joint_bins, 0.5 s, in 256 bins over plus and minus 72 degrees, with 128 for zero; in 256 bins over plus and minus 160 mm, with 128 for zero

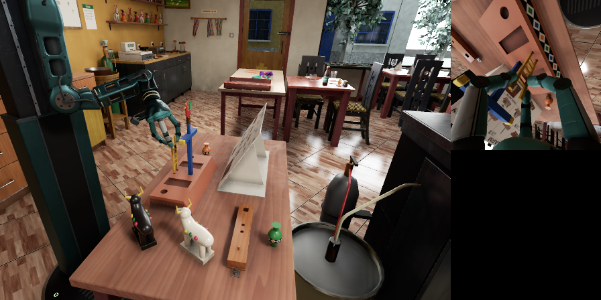R joints -60 -9 115 -54 -99 -80, 325 178 178, 34 9 -94, -67 72 -18, 27, tips 0 -27 152, 10 6 147, -23 13 152. Torso joints 834. Base. Camera 906 -468 558, -42 79 -44, 88 48 3

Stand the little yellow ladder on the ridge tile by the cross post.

128 128 126 128 129 130 21 128 128 128 128 128 128 128 128 128 128 128 128 128
